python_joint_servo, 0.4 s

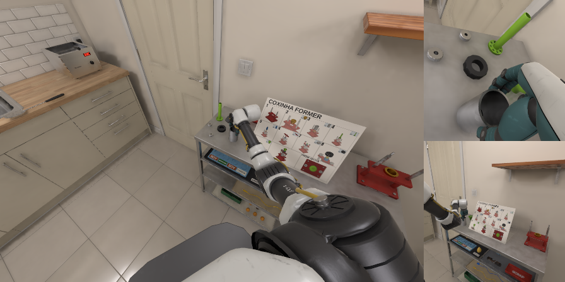R joints 29 26 70 22 -64 1, 577 -449 76, 0 0 -100, 99 -17 0, 50, tips 15 13 125, 24 78 125, 6 78 125, -10 40 61, -21 41 55. Torso joints 447. Base. Head -27 48. Camera 63 -41 698, 59 -30 -75, -45 -89 0
arm.servo_j([0.510, 0.446, 1.217, 0.376, -1.111, 0.019])
arm.gripper.move(0.050)
arm.move_thumb(0.015, 0.013, 0.125)
arm.move_index(0.024, 0.078, 0.125)
arm.move_middle(0.006, 0.078, 0.125)
arm.move_ring(-0.010, 0.040, 0.061)
arm.move_little(-0.021, 0.041, 0.055)
torso.move(0.447)
base.move(0.000, 0.000, 0.000)
head.move(-0.471, 0.838)

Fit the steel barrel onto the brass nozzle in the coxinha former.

arm.servo_j([0.514, 0.475, 1.326, 0.384, -1.222, 0.064])
arm.gripper.move(0.035)
arm.move_thumb(0.018, 0.049, 0.116)
arm.move_index(0.022, 0.059, 0.122)
arm.move_middle(0.005, 0.059, 0.120)
arm.move_ring(-0.010, 0.041, 0.058)
arm.move_little(-0.021, 0.041, 0.053)
